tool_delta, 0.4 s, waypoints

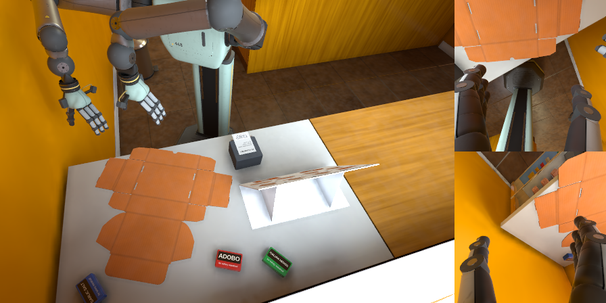R -523 748 624, 4 95 -32, 94 -14 -31, 126, tips 0 -75 145, 23 74 147, 0 74 147, -23 74 147. L -288 669 628, 0 100 0, -95 0 32, 126, tips 0 76 145, 23 -74 147, 0 -74 147, -23 -74 147. Base. Camera 1713, 3 82 57, 100 -4 0

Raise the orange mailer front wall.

R501499501499501499500r500500500 L505487505498501487500t500498500i500502500m500502500r500502500 B500500500
